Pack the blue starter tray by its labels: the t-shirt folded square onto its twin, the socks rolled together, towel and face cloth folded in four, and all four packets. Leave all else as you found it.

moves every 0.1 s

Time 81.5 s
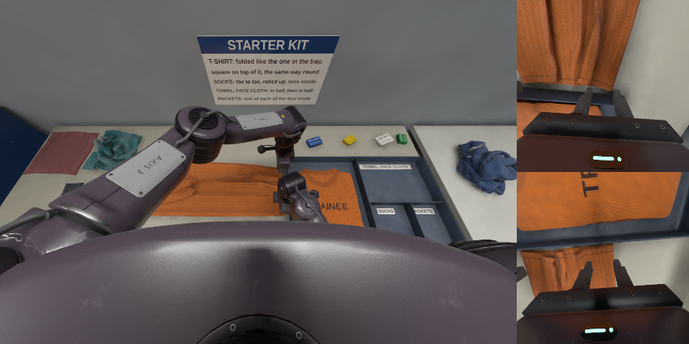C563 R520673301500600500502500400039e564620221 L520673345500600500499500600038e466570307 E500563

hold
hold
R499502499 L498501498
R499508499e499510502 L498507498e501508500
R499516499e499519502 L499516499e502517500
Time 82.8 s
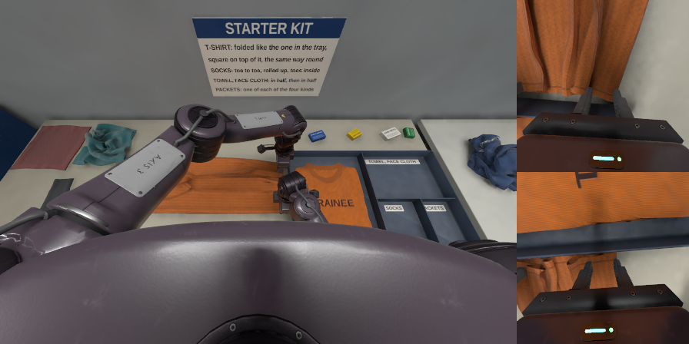C563 R520673301500600500502500400039e564620222 L520673346500600500499500600038e466569307 E500563

hold
R499501499 L499502498
R500503500 L499504497
R500504500 L499505497
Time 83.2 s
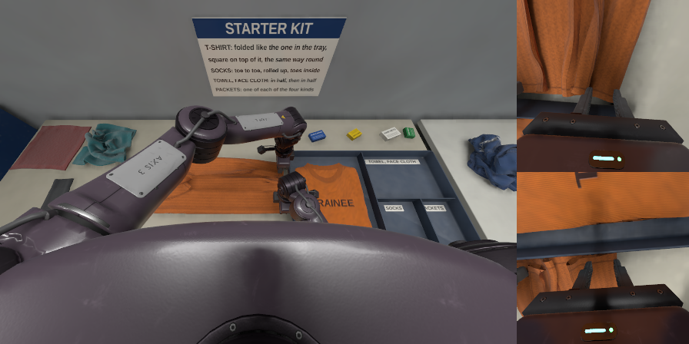C563 R520674301500600500502500400039e564620222 L520674345500600500499500600038e466570306 E500563

R499504500 L499504498
hold
hold
L498499498
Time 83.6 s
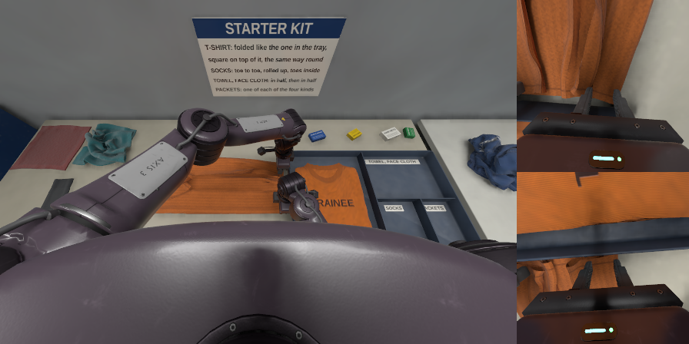C563 R520675301500600500502500400039e564620222 L520675345500600500499500600038e467571306 E500563

R500500499
hold
hold
R499500499 L499500499
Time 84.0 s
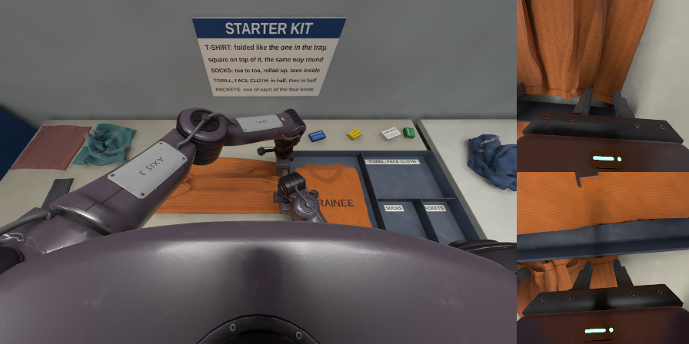C563 R520675301500600500502500400039e564620222 L520675345500600500499500600038e466571306 E500563

R499501499 L499501499
R499502499
L499501499
R499501499
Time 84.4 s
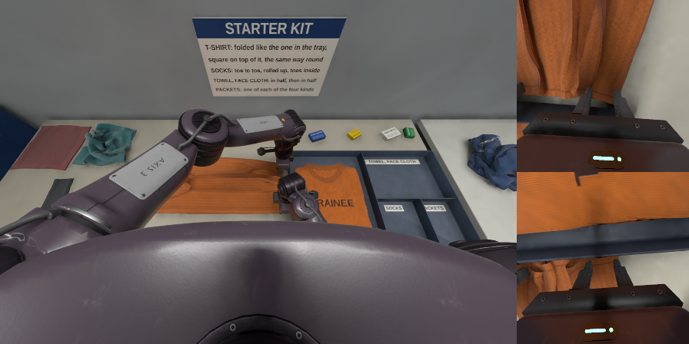C563 R520676301500600500502500400039e563620222 L520676345500600500499500600038e467571306 E500563

R499501499 L499501498
R499502499
L498501499
R499501499 L498501499500500500503
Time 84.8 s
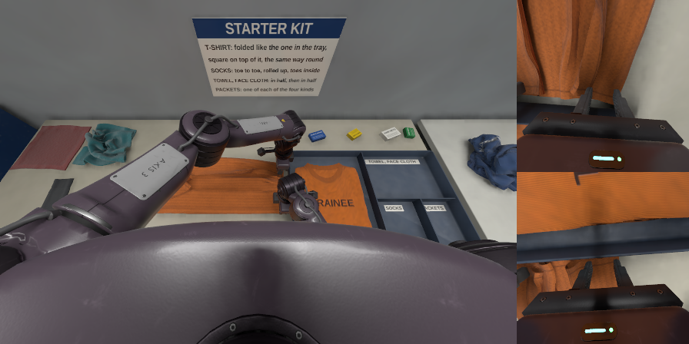C563 R520677301500600500502500400039e563620222 L520677345500600500499500600039e467571306 E500563

R499502499
L499501499
R499503499
L499501498500500500497
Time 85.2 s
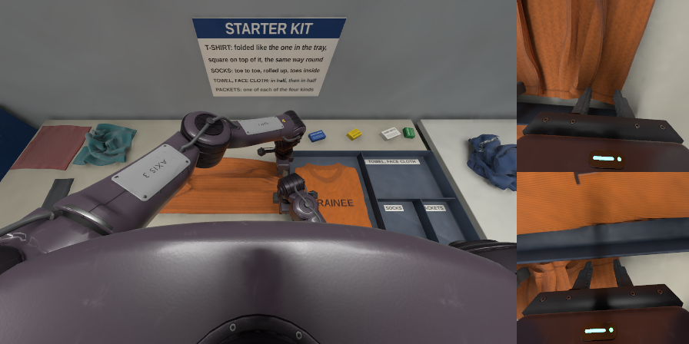C563 R520677302500600500502500400039e563620222 L520677345500600500499500600041e468572305 E500563

hold
R499503499500500500493 L499501499500500500490
L499501499500500500490
L499501498501500500490
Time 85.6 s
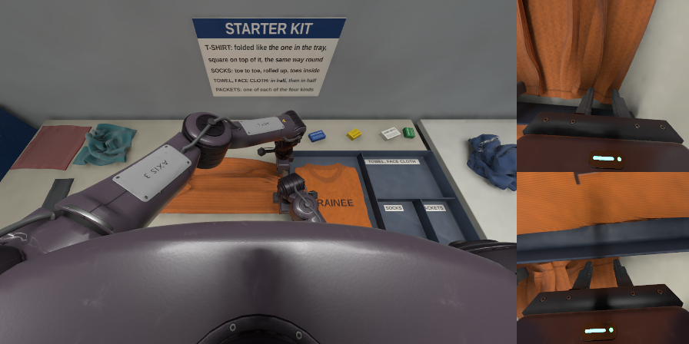C563 R520677302500600500501500400039e563620222 L520677345500600500499500600031e469572305 E500563

R499503499500500500504
hold
R500504498 L499502500
R500503498500500500492 L499502500500500499494
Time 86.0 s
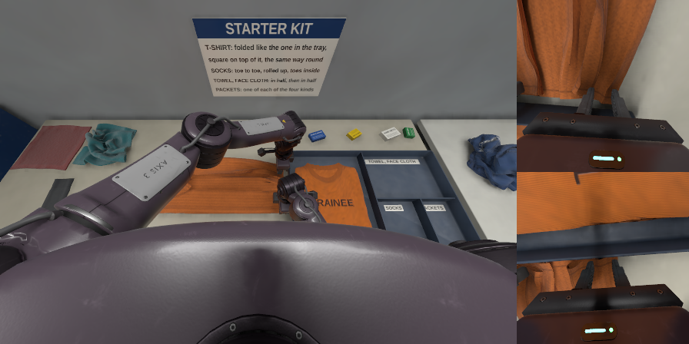C563 R520677302499600501501501400033e563620222 L520677345500600500499500600032e468572305 E500563

hold
hold
hold
hold
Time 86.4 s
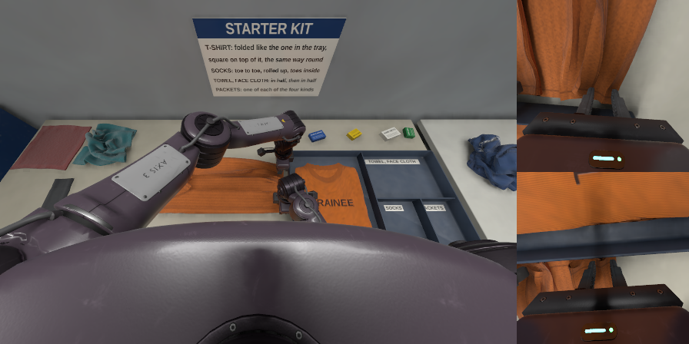C563 R520677302499600501501501400026e564620222 L520677345500600500499500600032e468572306 E500563

hold
hold
hold
R500504499499500500492 L499502500501500500492
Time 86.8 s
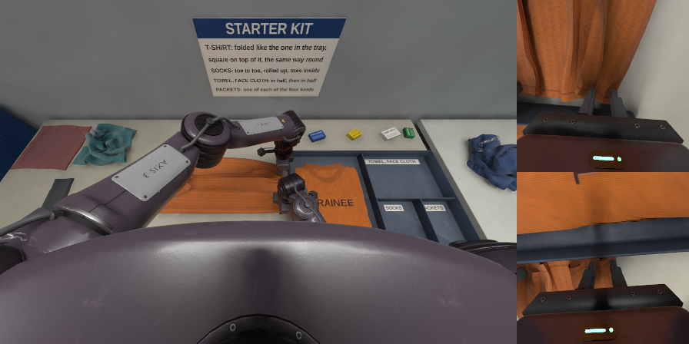C563 R520677302499600501501501400020e564620222 L520677345500600500499500600020e468572306 E500563

hold
R500503499
hold
R500503498500500500493 L498501500500500500493
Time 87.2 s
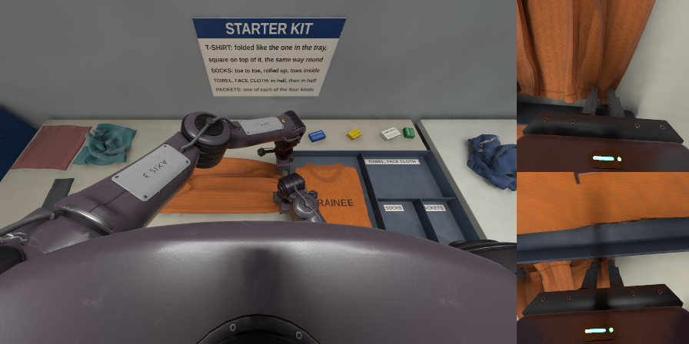C563 R520677302499600500501500400013e563620222 L520677345500600500499500600014e468572306 E500563

hold
L499502499
hold
R500503498500500499494 L499501499501500500494
R500503499500500499494 L499502499501500500494
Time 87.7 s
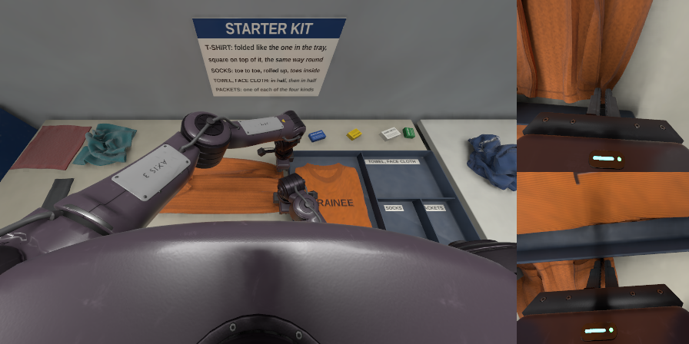C563 R520677302499600501501501400005e564620222 L520677345500600500499500600008e468572306 E500563

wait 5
R500504498
L499501499
R500503498
R500503499499500500500 L499502499
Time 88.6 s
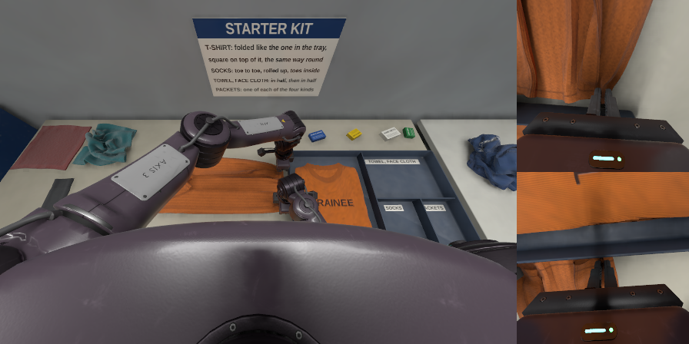C563 R520677302500600501501501400005e564620222 L520677345500600500499500600008e468572306 E500563

hold
hold
hold
hold
hold
R500504498
hold
hold
hold
R500503498
hold
hold
R500504498
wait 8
R500503498
hold
R500504499
hold
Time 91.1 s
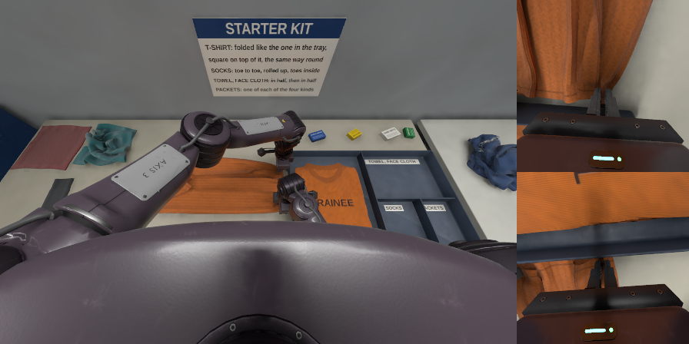C563 R520677302500600500501500400005e563620222 L520677345500600500499500600008e468572306 E500563

hold
hold
hold
hold
R500503498
hold
L499502499
R500504498
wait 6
R500503498
hold
hold
R500504499
hold
hold
hold
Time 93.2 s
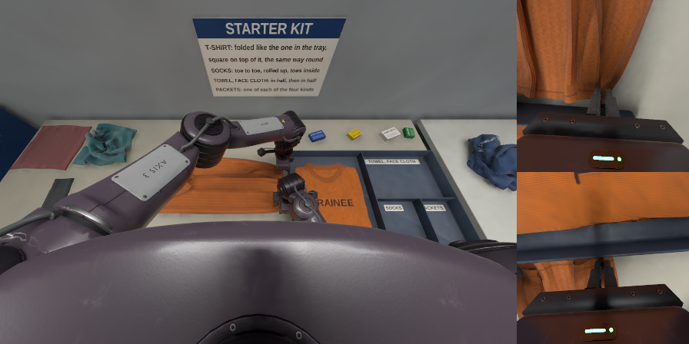C563 R520677302500600500501500400005e563620222 L520677345500600500499500600008e468572306 E500563

R496497498501500500500 L495495500
R492490497 L491488502
R487482497502500500500 L486481503
R482476496504500500500 L482476503
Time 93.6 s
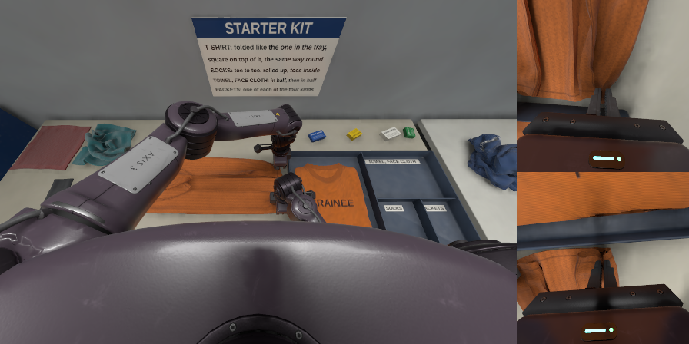C563 R516672301500600503501503400004e565620223 L515671346500600500499500600008e462569308 E500563

R479478496505500500500 L478477504
R477481497505500500500 L476481505502500500500
R475483498505500500500 L475483506503500500500
R473485498506500500500 L473485507504500500500
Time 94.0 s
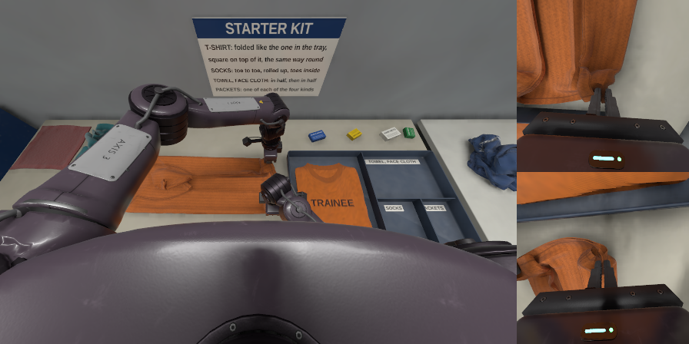C563 R508664300500600510501510400004e571620231 L507664348500600503499497600008e449563313 E500563

R471487497506500500500 L471487507504500500500
R470489496506500500500 L470489507504500500500
R475493497505500500500 L474492506503500500500
R481496498503500500500 L481495504502500500500e484493500
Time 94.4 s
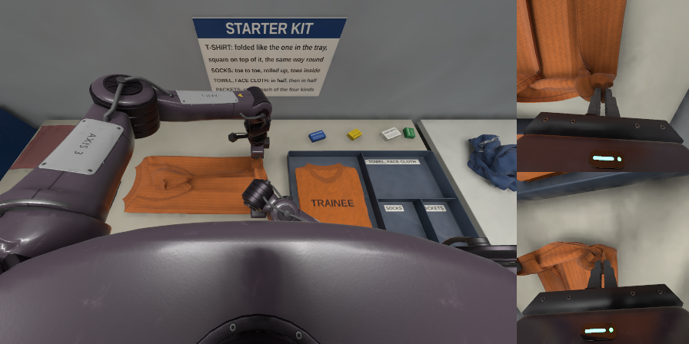C563 R495660299500598519501519402004e574620244 L494659352500600509499491600008e436559314 E500563

R489498498 L490498501e493495500
R497499499500499501500
hold
hold
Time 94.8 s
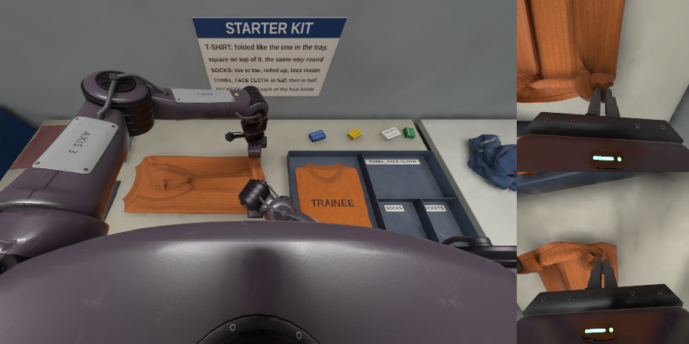C563 R493659299499598519502519402004e572621246 L492659352500600510499490600008e434557314 E500563

hold
hold
R499500499 L499500499
R499500498
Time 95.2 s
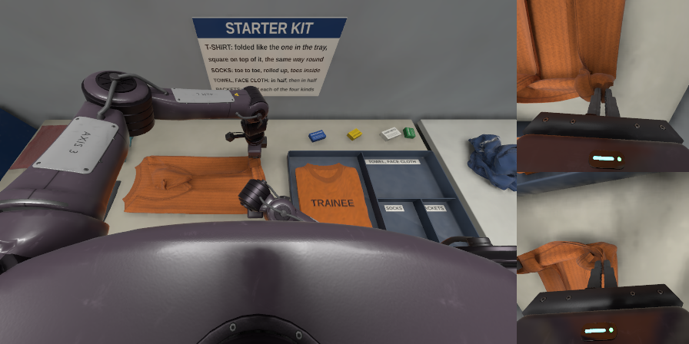C563 R493659299499598519502519402004e572621245 L492659352500600509499491600008e434557314 E500563

L500500500
hold
hold
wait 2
R500495499e499495502 L500495498e501496500
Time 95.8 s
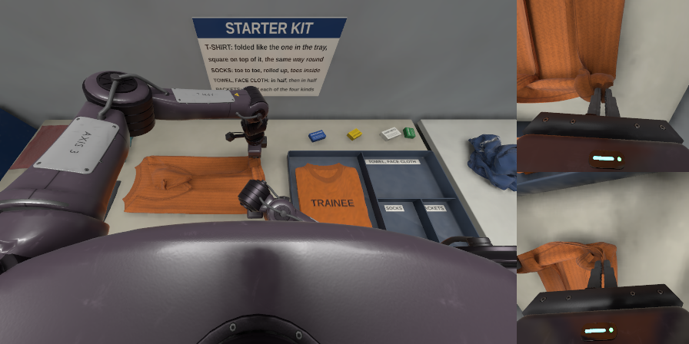C563 R493659299499598519502519402004e572621246 L492659352500600509499491600008e434557314 E500563

R500488499e499488502 L500487498e501488500
R499480499e498482501 L499479499e501482500
R499475499e497480500 L499475499e500479500
R500474499e498480500 L500474499e501478500
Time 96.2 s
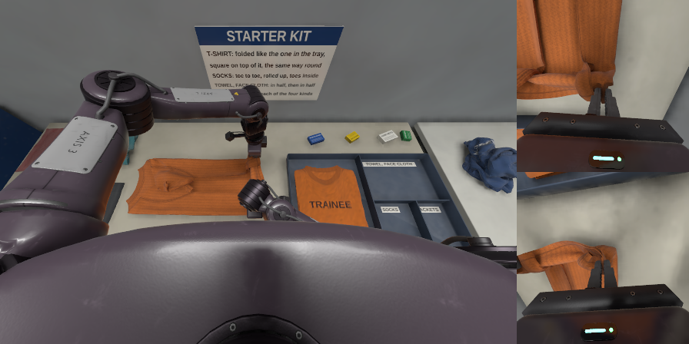C563 R493658299499598519502519402004e572621246 L492658352500600509499491600008e433557314 E500563

R500478499e498480499 L500478499e502480500
R500479499e498480499 L500479499e502480500
R500480499e498480499 L500480499e502480500
R500480499e498480500 L500479499e501481500
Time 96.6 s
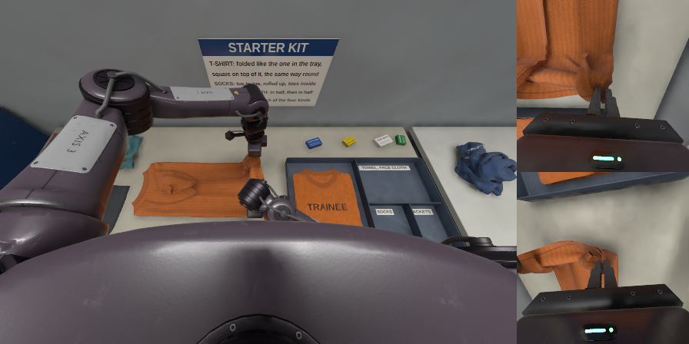C563 R493658299499598519502519402004e572619246 L492657352500600510499490600008e434555314 E500563

R500483499e499480499 L499482498e502483500
R500489499e499483498 L499489499e503487500
Re499492498
L500499499
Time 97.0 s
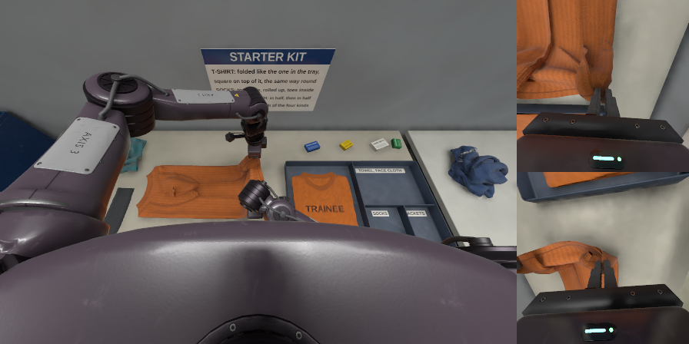C563 R493660299499598519502519402004e572621246 L492659352500600509499491600008e434558314 E500563

hold
hold
hold
hold
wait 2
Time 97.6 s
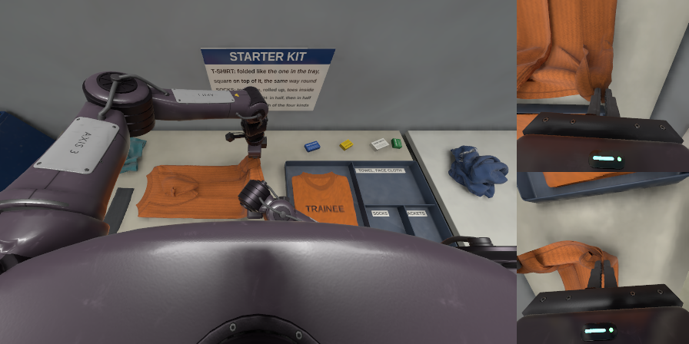C563 R493660299499598519502519402004e572620246 L492659352500600509499491600008e434558314 E500563

hold
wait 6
B500502500
B500508500
B500518500
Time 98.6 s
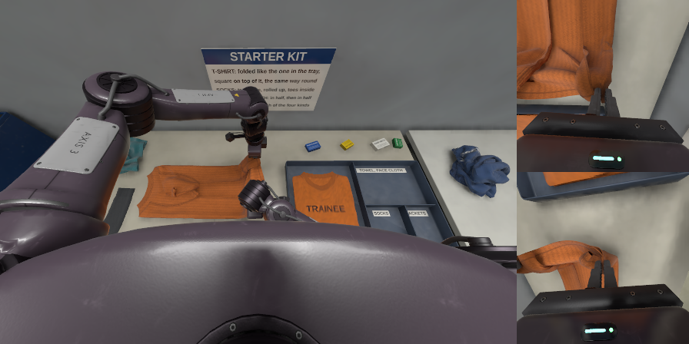C563 R493659299499598519502519402004e571620246 L492659352500600509499491600008e433557314 E500563

B500528500
B500537500
B500545500
R497499499 B500552500
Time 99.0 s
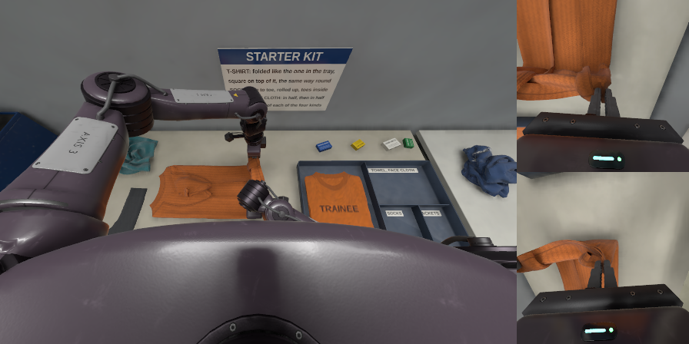C563 R492660299499598519502519402004e574621246 L491659352500600509499491600008e435557314 E500563

B500556500
B500559500
B500560500
B500560500
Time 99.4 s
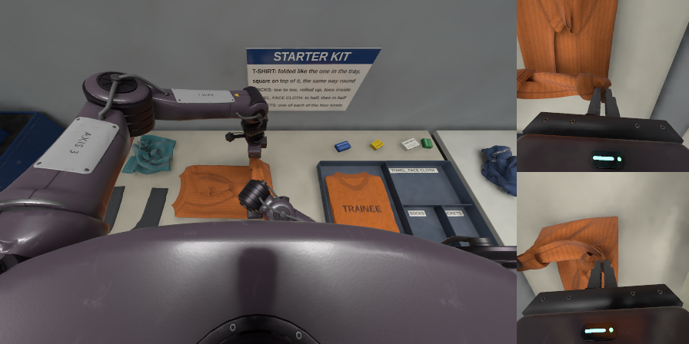C563 R493659299499598519502519402004e575621246 L492659352500600509499491600008e437557314 E500563

B500558501
B500555501
B500550500
B500543500
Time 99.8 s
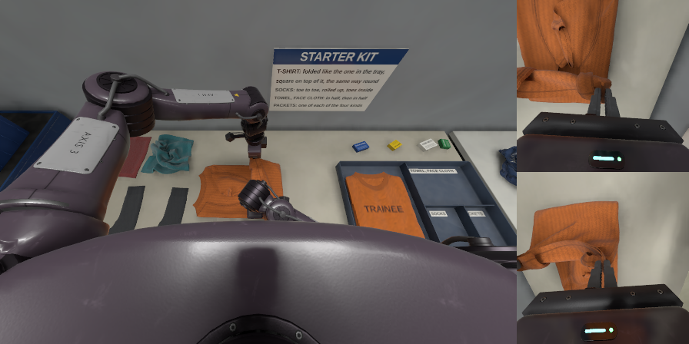C563 R494659299500598519502519402004e576621246 L493659352500600509499491600008e438558314 E500563

B500535500
B500527500
B500517500
B500507500
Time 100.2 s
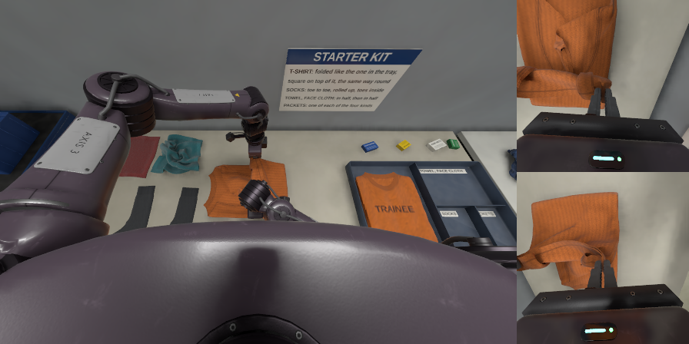C563 R494659299500598519502519402004e574620246 L493659352500600509499491600008e436558314 E500563

hold
hold
B500500500
hold
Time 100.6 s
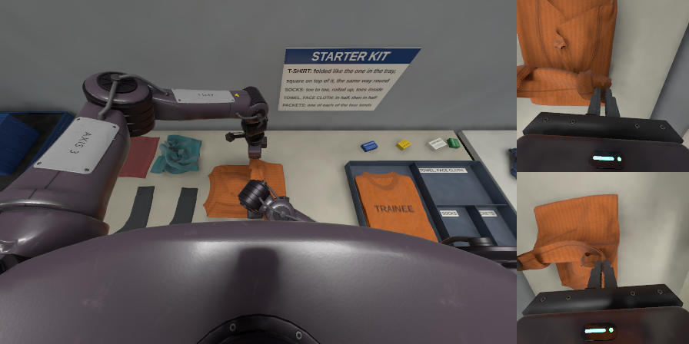C563 R493659299499598519502519402004e571620246 L492659352500600509499491600008e433558314 E500563

hold
hold
hold
hold
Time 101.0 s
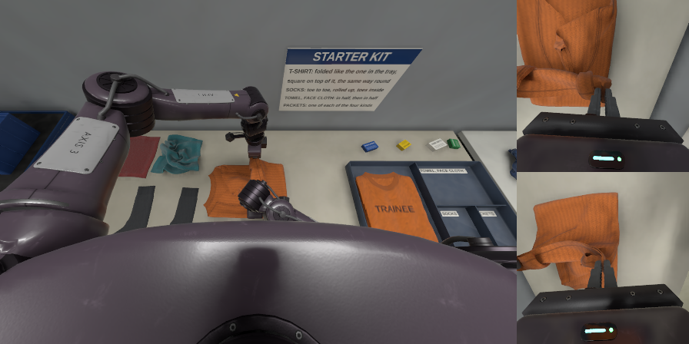C563 R493659299499598519502519402004e573621246 L492659352500600509499491600008e434558314 E500563

hold
hold
hold
hold
R497503499500500499500 L497503499500500498500
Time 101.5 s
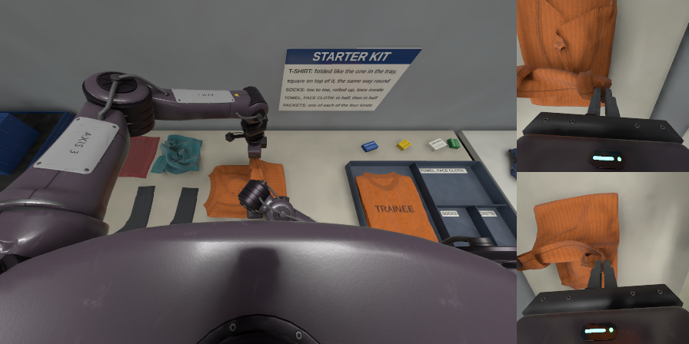C563 R493659299499598519502519402004e572621246 L492659352500600509499491600008e434557314 E500563

R495508498500500498500 L494508500499500496500
R491513498501500498500 L491514501499500494500
R488517498501501497500 L489517501499500492500
R488518498500501497500 L488519500498500491500
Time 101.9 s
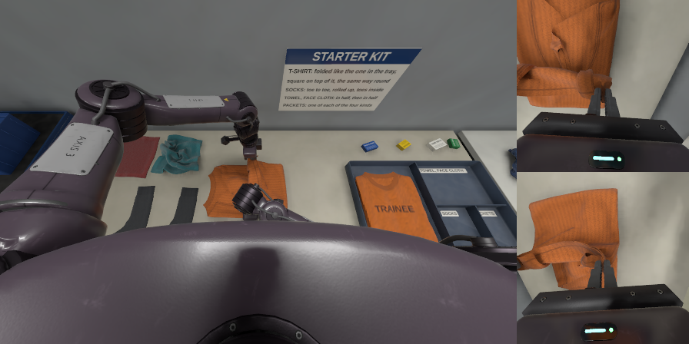C563 R490665298503598520502520402004e570621250 L489665353508599508498492600008e427561312 E500563

R489518498500500497500 L488518500498501491500
R491514498500500497500 L491514500499501493500
R494510498 L494510500499500496500
L497505500500500498500
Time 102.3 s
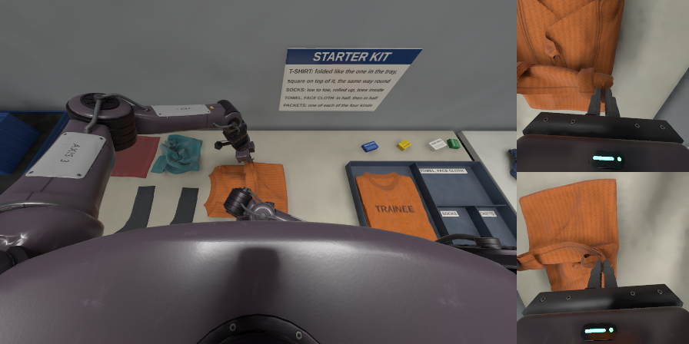C563 R486671298507598520503520402004e566621253 L486671353518598506498495600008e422565310 E500563

R501501499
L501499498
hold
hold
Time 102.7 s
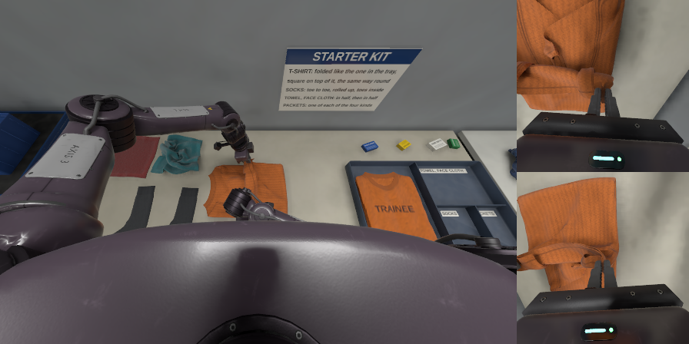C563 R486672298507598520503520402004e566621253 L485672353519598506498495600008e421566310 E500563

hold
hold
L501498499
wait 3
B500501500
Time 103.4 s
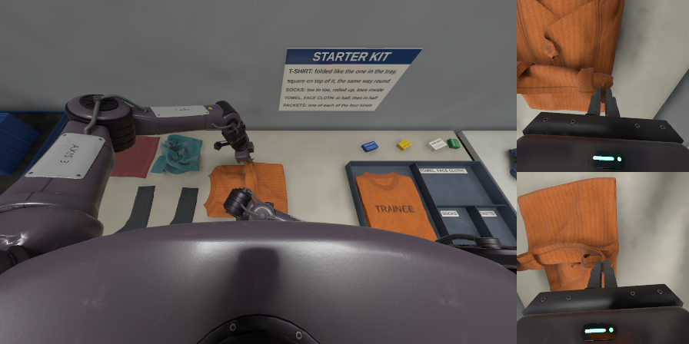C563 R486672298507598520503520402004e566621253 L485672354519598506498495600008e421566310 E500563

B500509500
B500522500
B500534500
B500538500
